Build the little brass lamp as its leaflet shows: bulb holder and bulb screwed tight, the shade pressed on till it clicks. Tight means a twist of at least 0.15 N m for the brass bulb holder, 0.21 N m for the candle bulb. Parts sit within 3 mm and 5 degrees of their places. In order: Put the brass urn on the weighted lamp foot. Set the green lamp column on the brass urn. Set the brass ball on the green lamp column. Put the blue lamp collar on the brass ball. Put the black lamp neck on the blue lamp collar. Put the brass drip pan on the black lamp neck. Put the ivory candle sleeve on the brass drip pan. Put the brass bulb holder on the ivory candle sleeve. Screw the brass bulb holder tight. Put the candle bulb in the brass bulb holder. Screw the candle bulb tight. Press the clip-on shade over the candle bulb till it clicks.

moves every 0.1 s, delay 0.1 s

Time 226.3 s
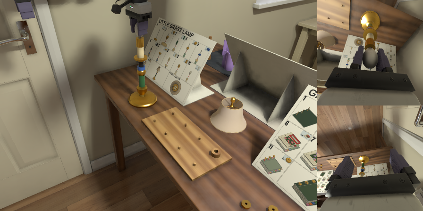C537 R391555454500600500447500585094e439522518 L484576469500600500446500584034e498499395

L500500500500554500500
L500500500500554500500
L500500500500554500500e490478511
L500500500500555500500
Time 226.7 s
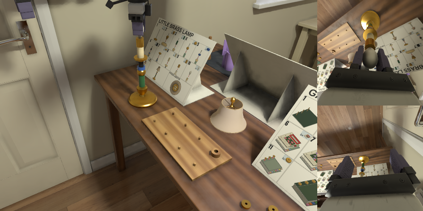C537 R391555454500600500447500585094e439522518 L484576469500600500522500598034e494490398

L500500500500555500500
L500500500500551500500
L500500500500532500500
L500500500500513500500
